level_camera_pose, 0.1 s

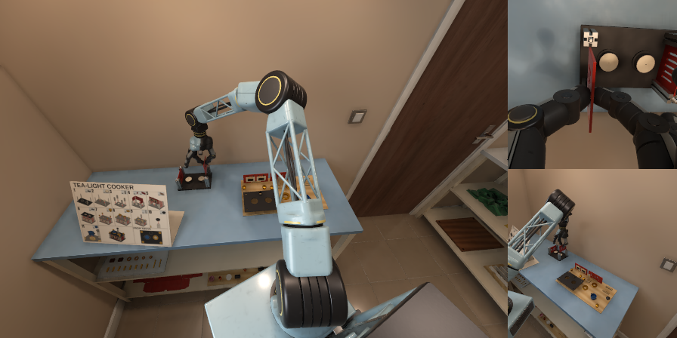R -275 715 787, -7 100 0, -99 -7 -9, 0, tips 0 -13 175, 30 94 177, 0 8 177, -30 97 176. Base. Camera 1758, 0 70 71, 100 0 0
R431679447493600500401493491000t500500500i500500500m500500500r500500500 B500500500

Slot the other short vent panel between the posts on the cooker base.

R431679446493600500401493490000t500511495m500482491
